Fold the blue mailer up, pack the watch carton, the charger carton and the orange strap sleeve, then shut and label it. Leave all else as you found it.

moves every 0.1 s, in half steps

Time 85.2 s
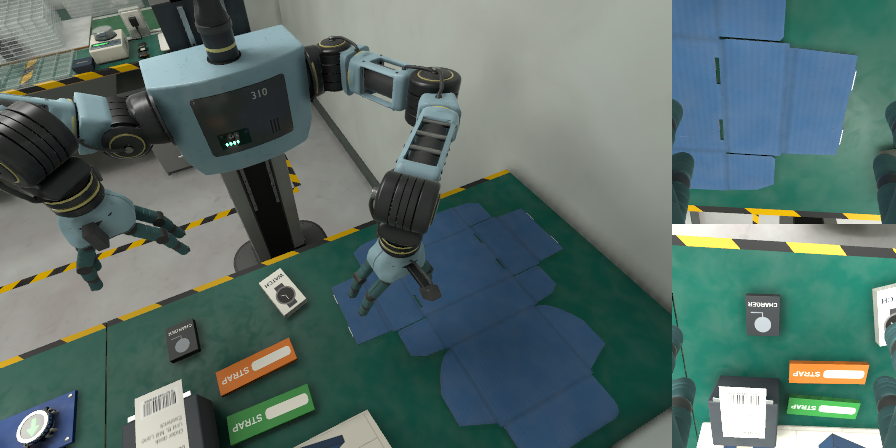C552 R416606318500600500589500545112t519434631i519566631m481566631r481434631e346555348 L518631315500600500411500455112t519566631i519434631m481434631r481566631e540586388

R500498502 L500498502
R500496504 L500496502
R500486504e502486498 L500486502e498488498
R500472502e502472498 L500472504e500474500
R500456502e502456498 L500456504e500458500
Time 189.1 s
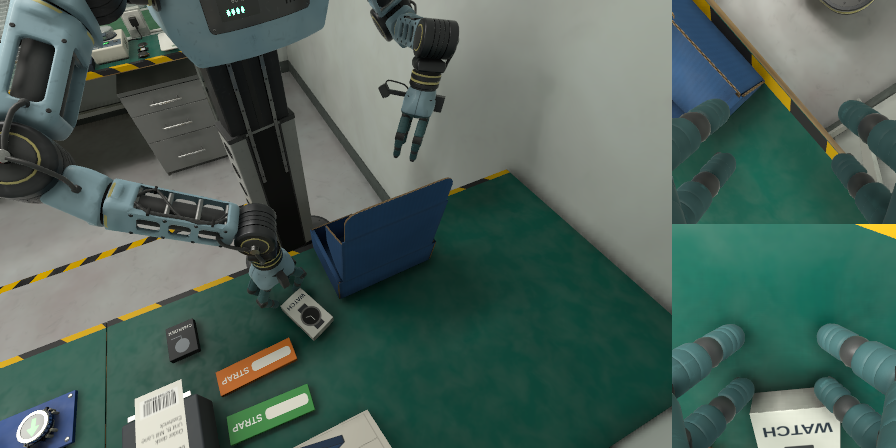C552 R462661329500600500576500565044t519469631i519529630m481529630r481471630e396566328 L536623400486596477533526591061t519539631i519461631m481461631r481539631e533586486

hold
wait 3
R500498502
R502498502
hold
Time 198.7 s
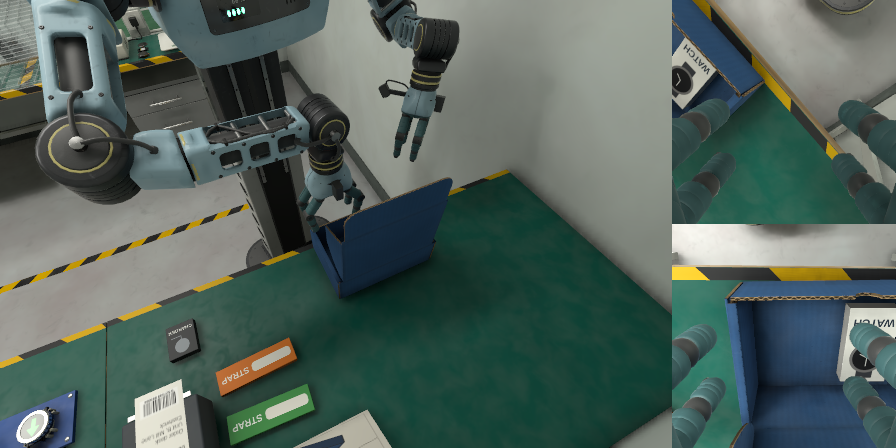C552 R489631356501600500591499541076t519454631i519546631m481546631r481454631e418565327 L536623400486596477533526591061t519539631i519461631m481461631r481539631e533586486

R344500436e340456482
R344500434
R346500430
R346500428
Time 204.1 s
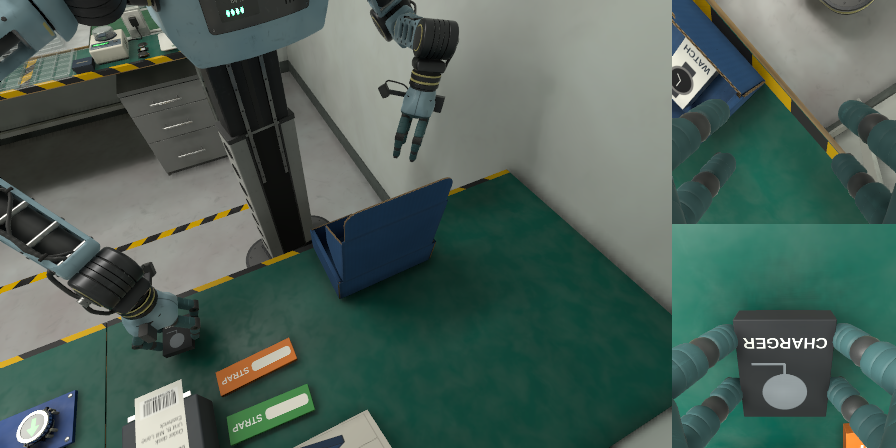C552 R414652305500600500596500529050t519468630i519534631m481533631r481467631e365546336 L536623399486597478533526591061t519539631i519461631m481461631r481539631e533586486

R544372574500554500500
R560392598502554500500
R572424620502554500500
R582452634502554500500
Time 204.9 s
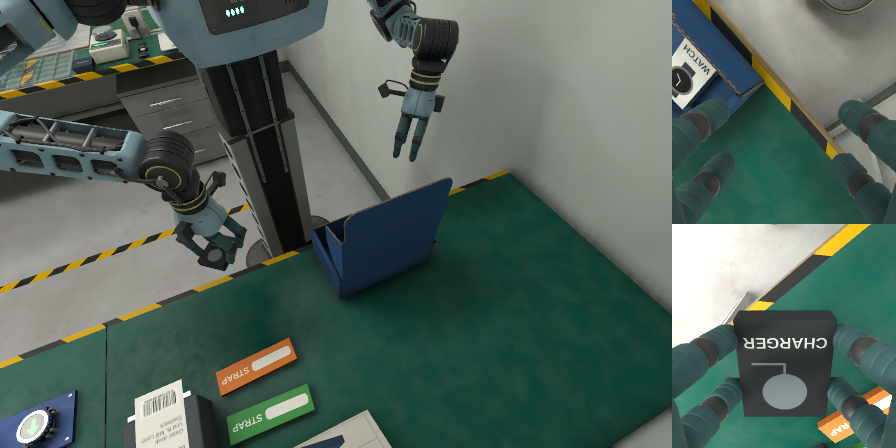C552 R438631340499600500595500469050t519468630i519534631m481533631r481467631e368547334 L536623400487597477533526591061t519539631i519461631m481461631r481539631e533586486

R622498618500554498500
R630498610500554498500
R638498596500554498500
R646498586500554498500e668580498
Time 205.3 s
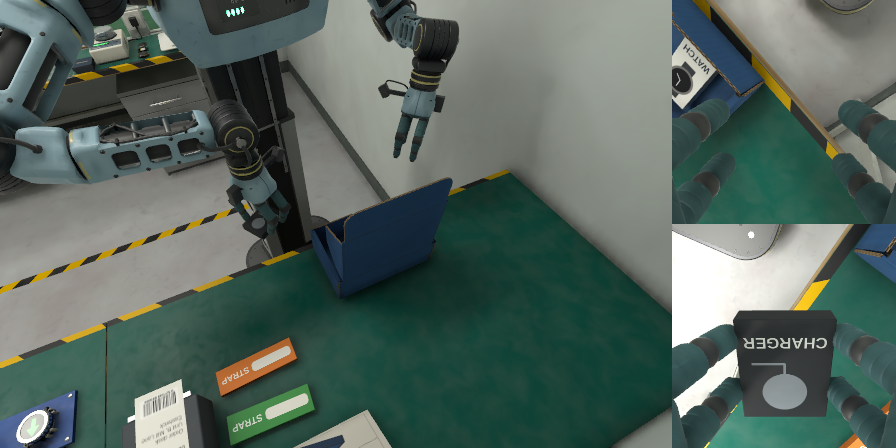C552 R458631358499600499582500442050t519468630i519534631m481533631r481467631e390562328 L536623400487597478533526591061t519539631i519461631m481461631r481539631e533586486

R654496570502554498500
R658496550500554498500
R652496508500554498500
R640502466500552498500
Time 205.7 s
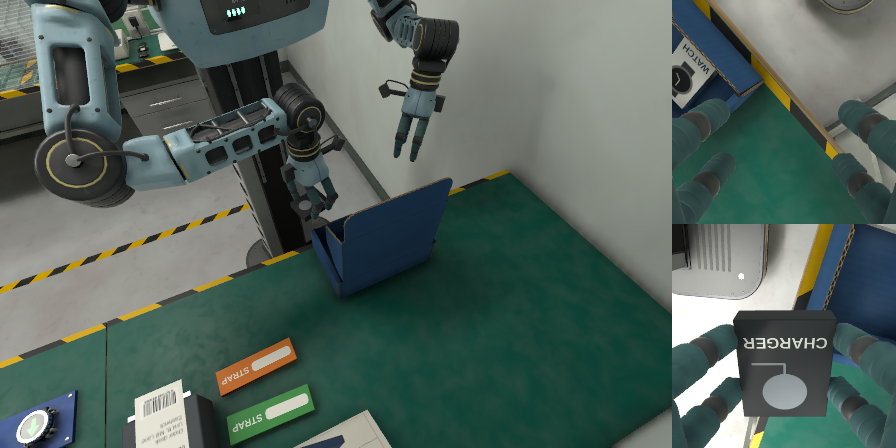C552 R484631367499600500561501421050t519468630i519534631m481533631r481467631e417572331 L537624400487596477533526591061t519539631i519461631m481461631r481539631e533586486

R612526424500544498500
R582558402500534496500
R550600410e526512518
R526628432498510496500e520522526
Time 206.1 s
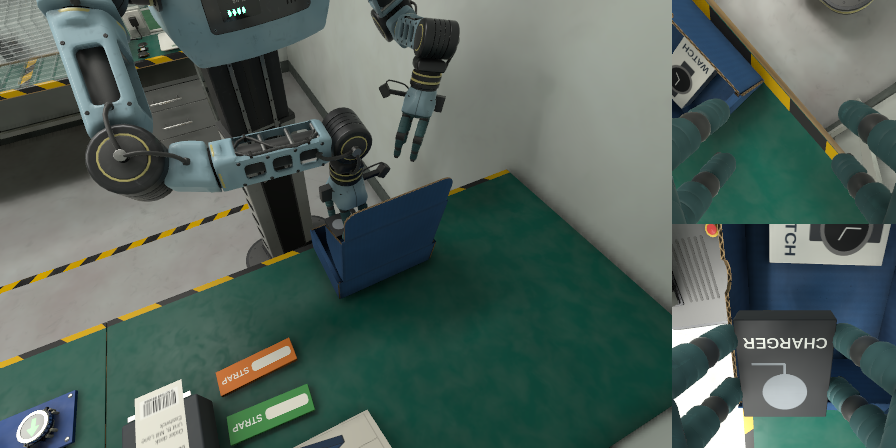C552 R500638355498600501542502409050t519468630i519534631m481533631r481467631e427574335 L537624400486596477533526591061t519539631i519461631m481461631r481539631e533586486

R512632458e518528530
R502616476t500509498i500484497m500485497r500515497
R496578488t500503499i500495499m500495499r500505499
Rt500499500i500501500m500501500r500499500
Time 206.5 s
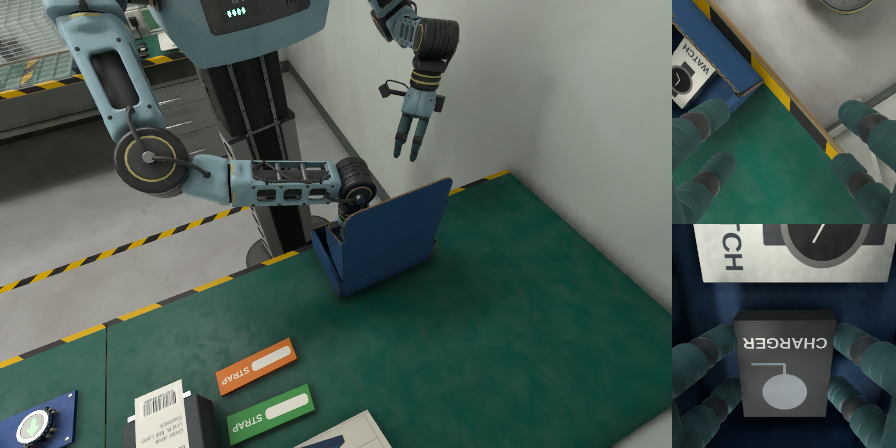C552 R502658350499600500541501409051t519467630i519534631m481534631r481467631e431578340 L537624400486596477533526591061t519539631i519461631m481461631r481539631e533586486

Rt500497500i500503500m500503500r500497500
Rt500495500i500505500m500505500r500495500
Rt500493500i500506500m500506500r500494500
Ri500504500m500504500
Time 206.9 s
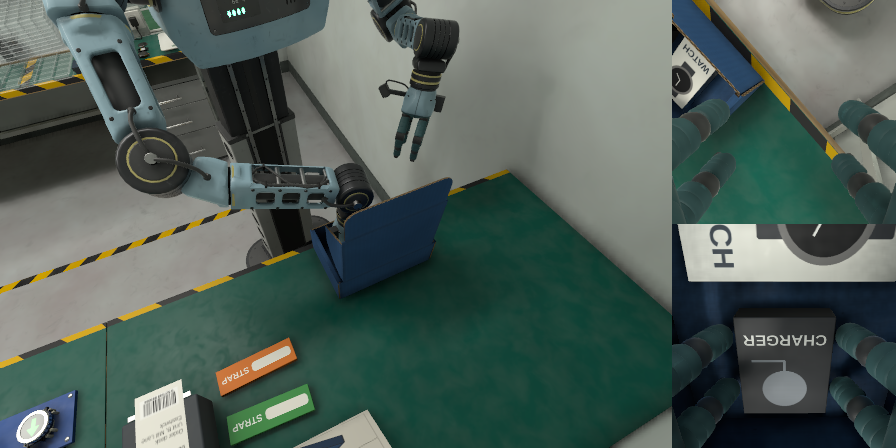C552 R502659349500600500541500409060t519462630i519538631m481538631r481463631e430579340 L536624400486596477533526591061t519539631i519461631m481461631r481539631e533586486

R498500500t500497500
Rt500500501
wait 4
R496498500
hold
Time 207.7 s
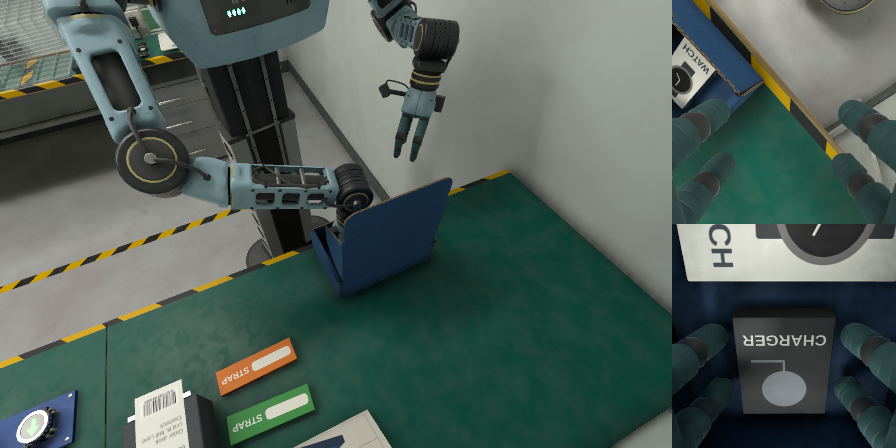C552 R502659349500600500541500409064t519460631i519540631m481540631r481460631e430579340 L536624400486596477533526591061t519539631i519461631m481461631r481539631e533586486

hold
hold
R498466500t500499500
R496430502
R494386510
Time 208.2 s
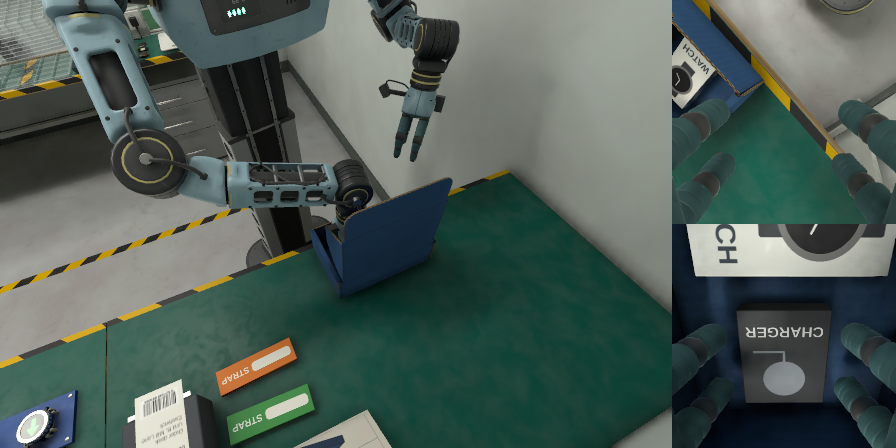C552 R501655349500600500541500409065t519460631i519540631m481540631r481460631e429577338 L537624400486596477533526591061t519539631i519461631m481461631r481539631e533586486

R488364522e482462462
R472370552e480468468
R452392574e476478476
R414432572502498502500
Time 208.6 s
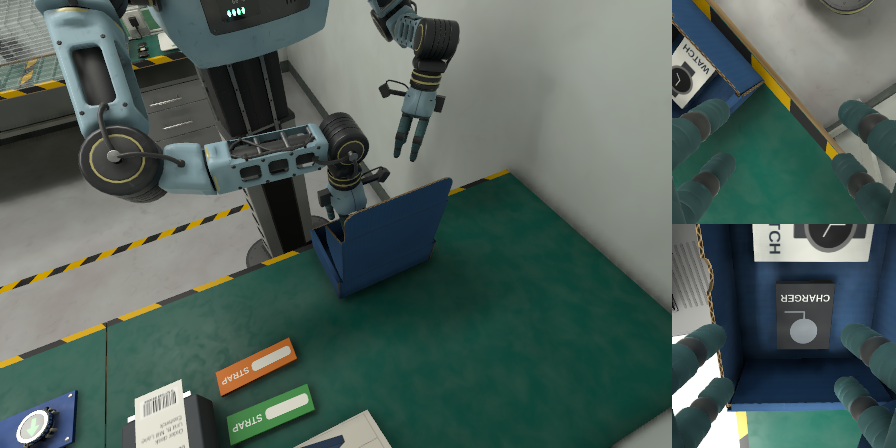C552 R498635356501600499541499409065t519459631i519540631m481540631r481460631e425573333 L536624400486596477533526591061t519539631i519461631m481461631r481539631e533586486

R380464548
R356488504
R350496462
R364500420
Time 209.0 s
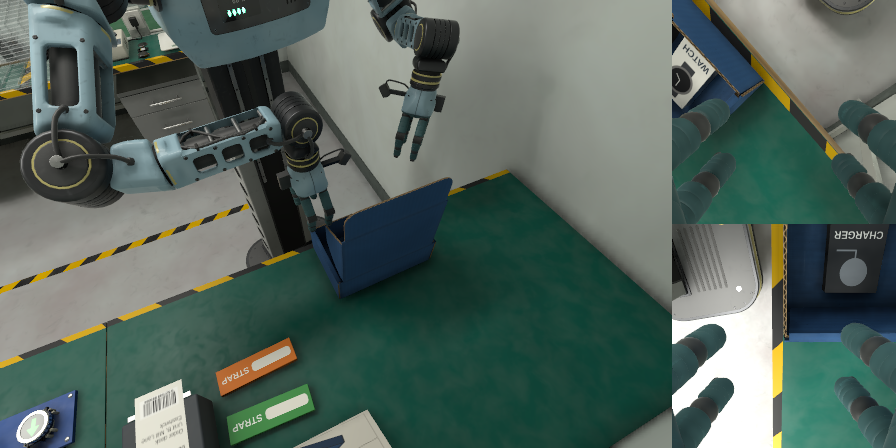C552 R478631359501600500542499409065t519459631i519540631m481540631r481460631e407571330 L536624400486596477533526591061t519539631i519461631m481461631r481539631e533586486

R388500388500498502500
R418500364e402436490
R444500348
R468498338500498502500
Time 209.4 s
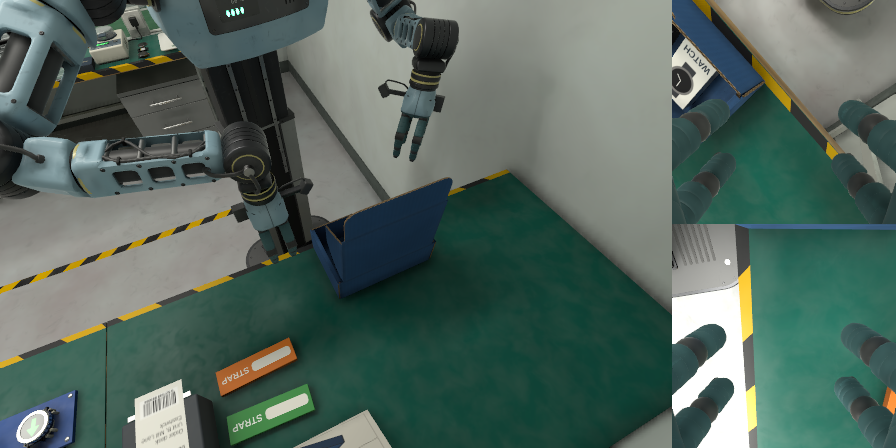C552 R463631339501600500543500410065t519459631i519540631m481540631r481460631e389561328 L536623400486596477533526591061t519539631i519461631m481461631r481539631e533586486

R484500334
R494506334
R498518336498500500500
R498546352
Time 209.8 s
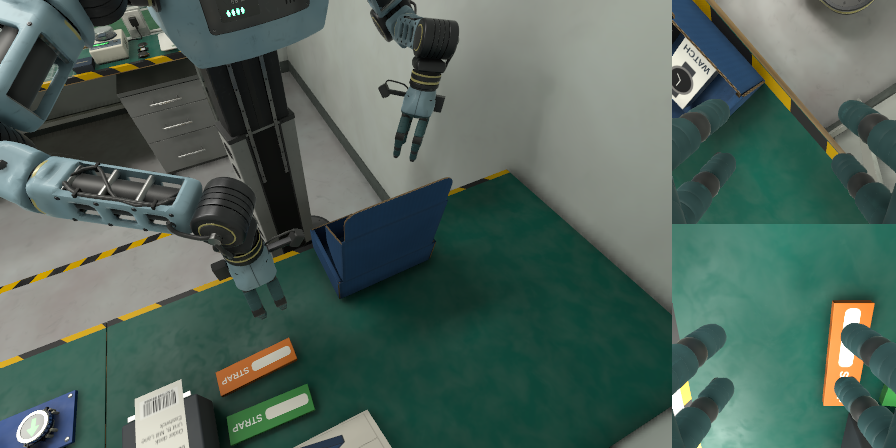C552 R461632312500600501543501410065t519459631i519540631m481540631r481460631e389558326 L536623400486596477533526591061t519539631i519461631m481461631r481539631e533586486

R500568376
R498562420
R498538460
hold
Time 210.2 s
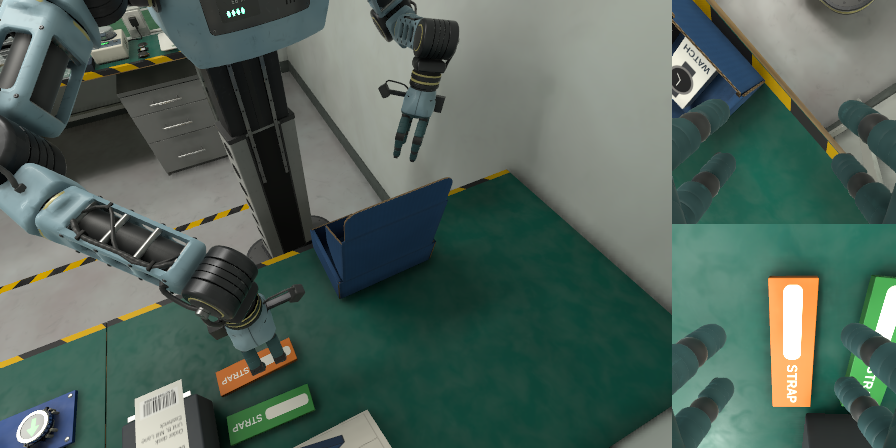C552 R461641295500600501543501410065t519459631i519540631m481540631r481460631e396561326 L536624399486596477533526591061t519539631i519461631m481461631r481539631e533586486

hold
hold
R500500502
R490514496
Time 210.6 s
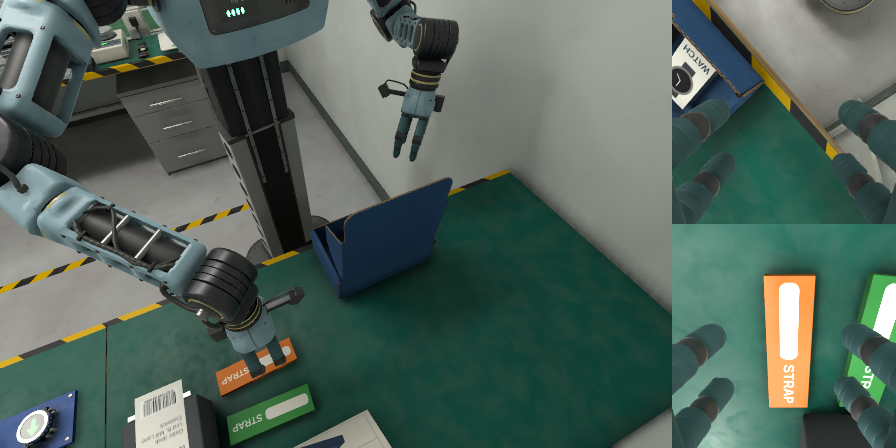C552 R461642295500600500543500410065t519459631i519540631m481540631r481460631e396561326 L536623400487596477533526591061t519539631i519461631m481461631r481539631e533586486

R472536486
R458562480
R458580480e508520510
R466584486
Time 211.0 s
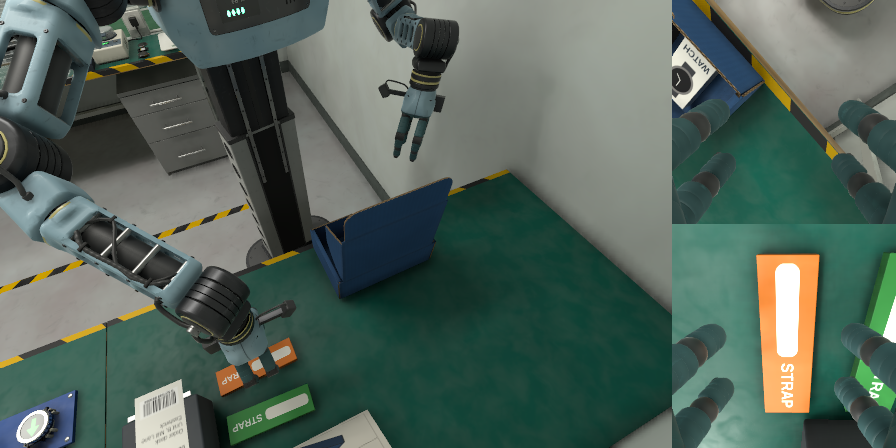C552 R456650292500600501543501410065t519459631i519540631m481540631r481460631e396564327 L536623400486596477533526591061t519539631i519461631m481461631r481539631e533586486

R480574492
R490552498
R496528500
hold
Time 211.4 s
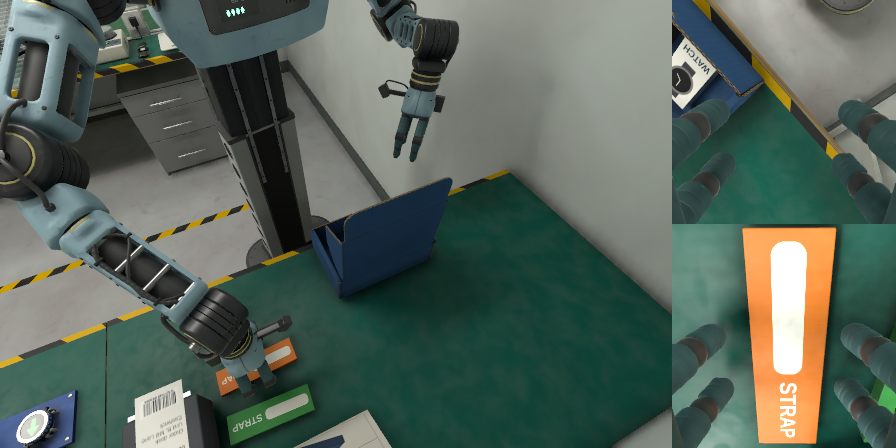C552 R454660291500600501543501410065t519459631i519540631m481540631r481460631e399567328 L536623400486596477533526591061t519539631i519461631m481461631r481539631e533586486

R498502502
R498500502t500512500i500488500m500488500r500512500
hold
Rt500512500i500488500m500488500r500512500
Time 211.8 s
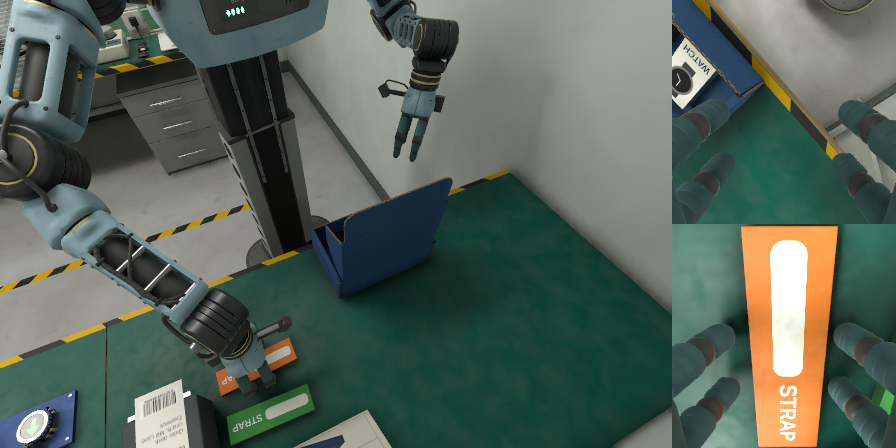C552 R454661291500600500543500410051t519467631i519534631m481533631r481466631e399567328 L536623400486596477533526591061t519539631i519461631m481461631r481539631e533586486

Rt500502500i500496500m500496500r500504500
Rt500507498i500488498m500488498r500512498
Rt500513497i500480495m500480495r500520495
Rt500517495i500475492m500475492r500525492
hold
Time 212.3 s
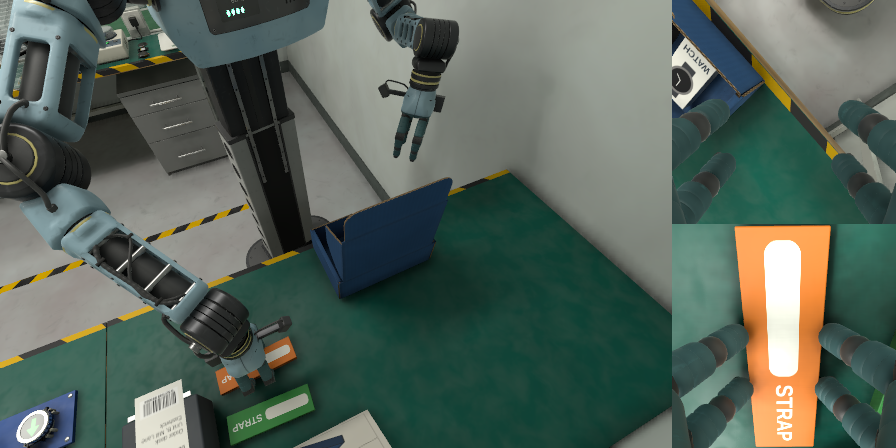C552 R454660291500600500543500410038t519473630i519527631m481527631r481473631e399567328 L536623400486596477533526591061t519539631i519461631m481461631r481539631e533586486

hold
Rt500514496
hold
Rt500511497i500480494m500480494r500519494
Rt500506499i500486496m500486496r500513497
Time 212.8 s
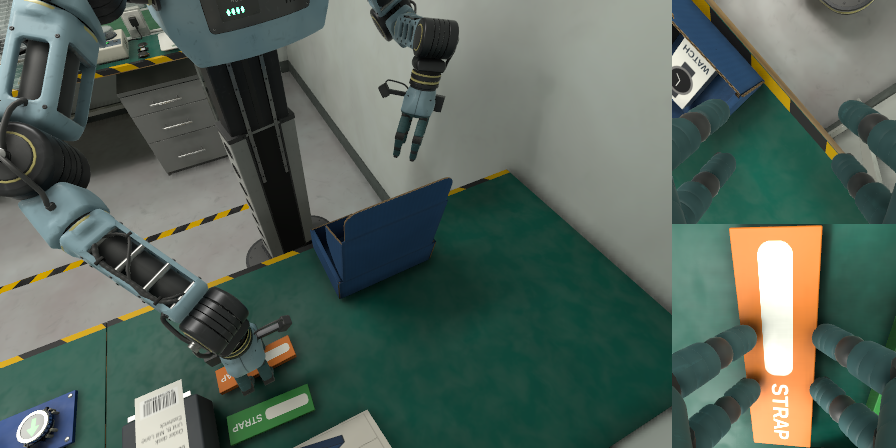C552 R454660291500600500543500410031t519477629i519524630m481524630r481477629e399567328 L536623400486596477533526591061t519539631i519461631m481461631r481539631e533586486

Rt500505499i500488497m500487497r500511497
Rt500503500i500491498m500490498r500509499
Rt500502500i500493499m500493499r500507499
Rt500501500i500494499m500494499r500505499
R498500504t500498501i500499500m500498500r500501500
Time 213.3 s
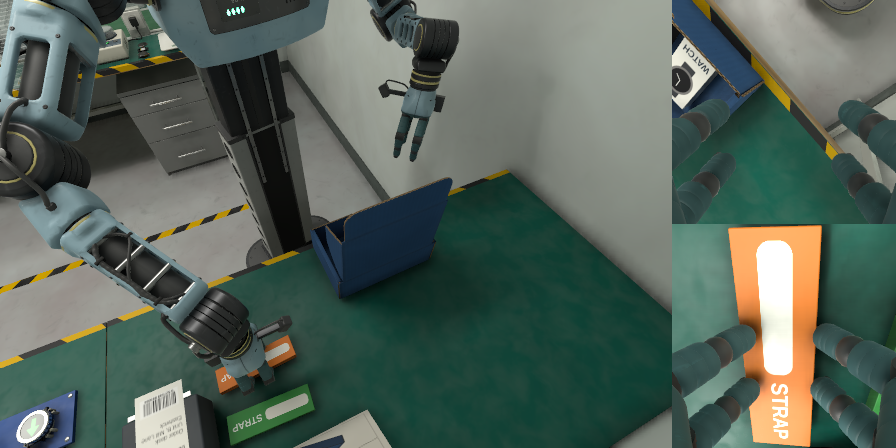C552 R454660291500600500543501410032t519476630i519524630m481525630r481477630e399567328 L536624400486596477533526591061t519539631i519461631m481461631r481539631e533586486

R496492506t500490501i500508500m500507500r500492501
R496492504498498500500t500485501i500514500m500513500r500485501
R496492504t500485501i500514501m500514501r500484501
Rt500491500r500489500
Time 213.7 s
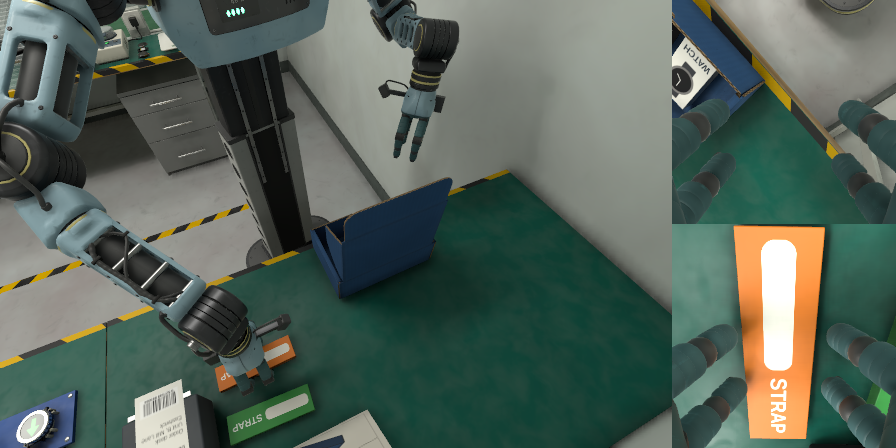C552 R454659291500600500544500410055t519464631i519535631m481534631r481466631e398566328 L536623399486596477533526591061t519539631i519461631m481461631r481539631e533586486

R500496502500500500500t500497500m500505500r500495500
R500502500
R500508500
R500514502
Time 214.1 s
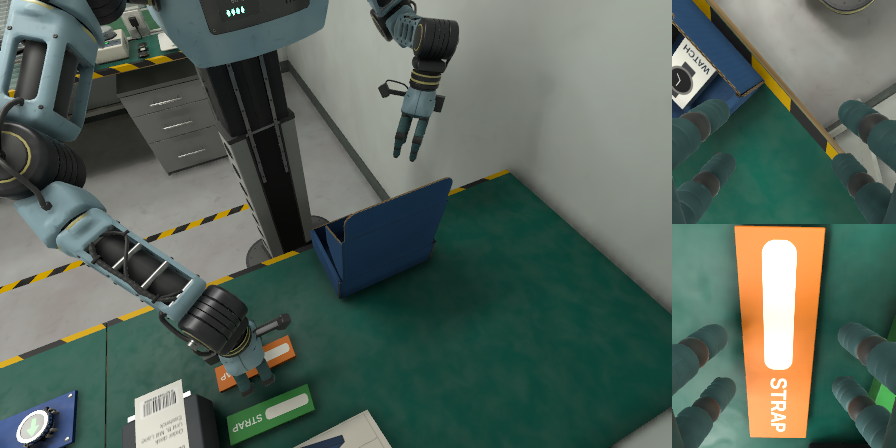C552 R454659291500600500544500410063t519460631i519539631m481539631r481461631e398567328 L536623400486596477533526591061t519539631i519461631m481461631r481539631e533586486

R500516502
hold
R498506502
hold
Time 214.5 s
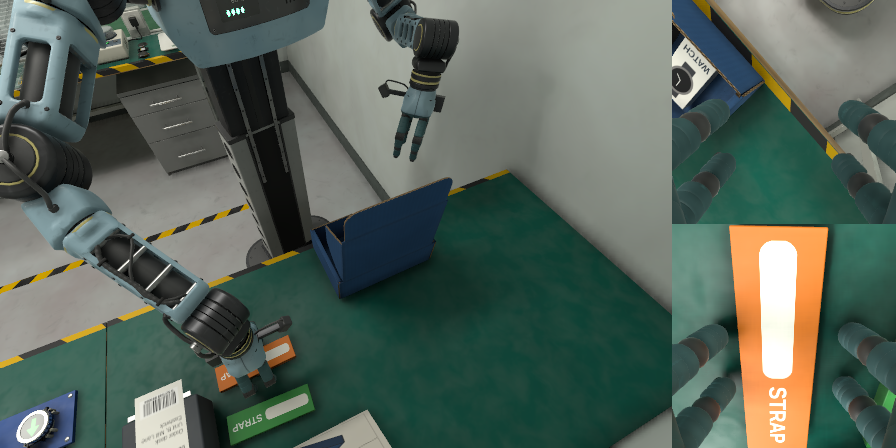C552 R454661291500600500544500410063t519460631i519539631m481539631r481461631e399568329 L536623400486596477533526591061t519539631i519461631m481461631r481539631e533586486

Rt500506500i500494500m500494500r500506500
Rt500512500i500488500m500488500r500512500
Rt500512500m500488500r500512500
Rt500502500i500497499m500497500r500503500
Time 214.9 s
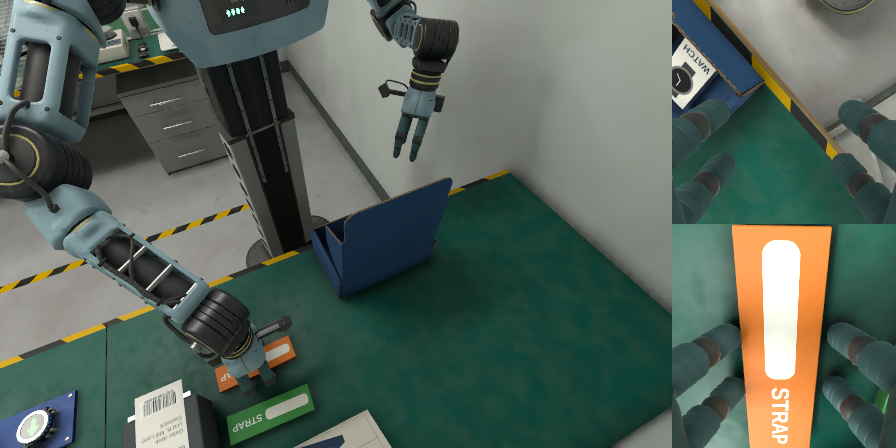C552 R454661291500600500544500410045t519470631i519531632m481531631r481469631e399568329 L536623400486596477533526591061t519539631i519461631m481461631r481539631e533586486

Rt500507499i500488498m500488498r500512498
Rt500513497i500479494m500480495r500520495
Rt500517495i500474492m500474492r500526492
Rm500476492
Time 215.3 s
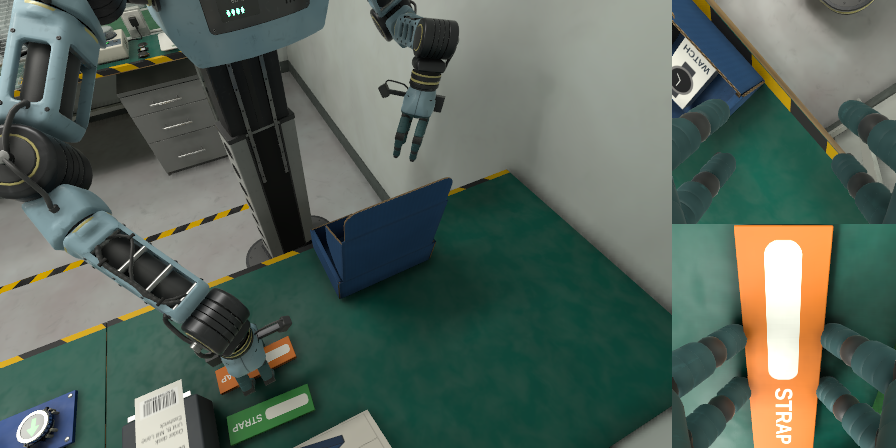C552 R454661291500600500544500410039t519473631i519528631m481527631r481472631e399568329 L536623400486596477533526591061t519539631i519461631m481461631r481539631e533586486

hold
Rt500514496
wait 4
R500498502
hold
hold
R500464506
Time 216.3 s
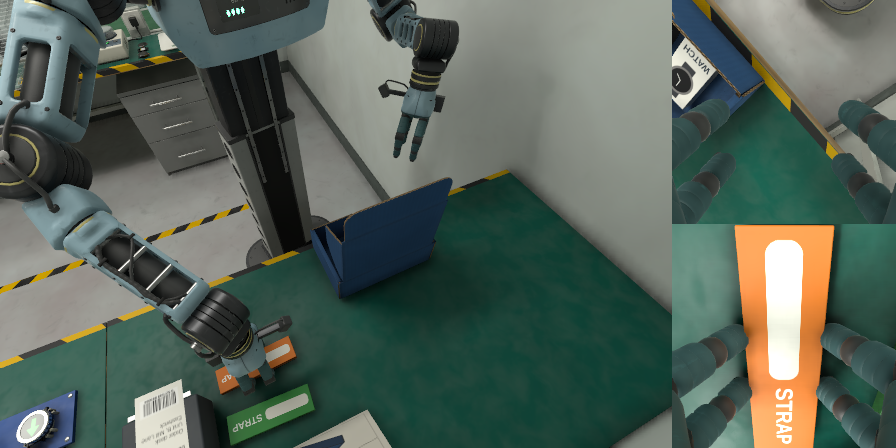C552 R454661291500600500544500410039t519473630i519528631m481527631r481473631e399568329 L536623400486596477533526591061t519539631i519461631m481461631r481539631e533586486

R500428512
R502388528
R504368550
R508370584500502500500e438448494
